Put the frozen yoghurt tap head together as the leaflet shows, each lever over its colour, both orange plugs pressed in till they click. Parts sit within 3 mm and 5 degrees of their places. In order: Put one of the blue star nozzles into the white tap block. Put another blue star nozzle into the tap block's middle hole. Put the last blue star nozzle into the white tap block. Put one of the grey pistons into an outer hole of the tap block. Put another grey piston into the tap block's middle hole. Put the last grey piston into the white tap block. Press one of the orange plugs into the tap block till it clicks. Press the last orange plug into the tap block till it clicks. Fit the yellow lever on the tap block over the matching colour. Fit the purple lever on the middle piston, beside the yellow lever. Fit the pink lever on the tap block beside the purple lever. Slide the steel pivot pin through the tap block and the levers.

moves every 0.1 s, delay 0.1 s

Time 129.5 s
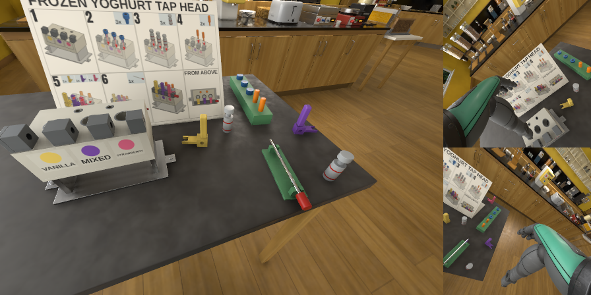C544 R573478319500600499480501598096t515488623i521606624m504606625r487607622l472604602e610501263 L461485320501600500521500402096t515512623i521394624m504394625r487393622l472396602e412482249 E488528

hold
R500496498 L501496498e500502504
R501489497501500500500e500491498 L501488497501500500500e501502511
R501479496e500482497 L502478496e503498514
R501473496e499476498 L501472496501500501500e506492513
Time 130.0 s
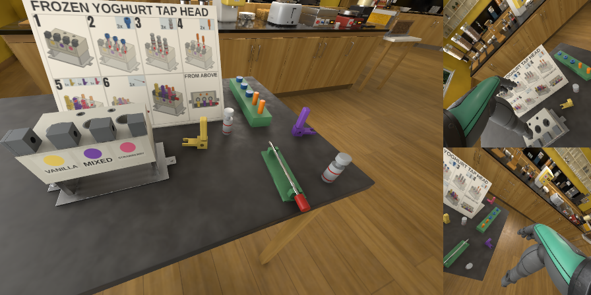C543 R573478320500600500480500598096t515488623i521606624m504606625r487607622l472604602e610501264 L461484321501600501521501402096t515512623i521394624m504394625r487393622l472396602e413487253 E488528

R500469497e497472500 L501469497e510488511
R500473499e497474500 L501473499e509487508
R500475501500500500500e498476499 L501476502e509486505
R500479502e499478499 L500479502e507487504
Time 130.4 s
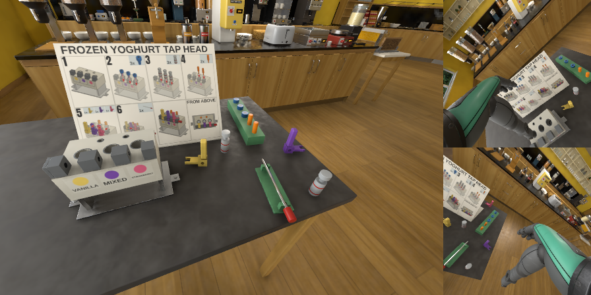C540 R572480326500600500479500598096t515488623i521606624m504606625r487607622l472604602e607504271 L459486327500600501522501402096t515512623i521394624m504394625r487393622l472396602e415495263 E488528

R499479502e498478500 L500479502500501500500e508487504
R499481502e498479500 L500481502e508490505
R499485502499500500500e500483499 L500486502e507493506
R500493503e503489498 L499494503e503496504
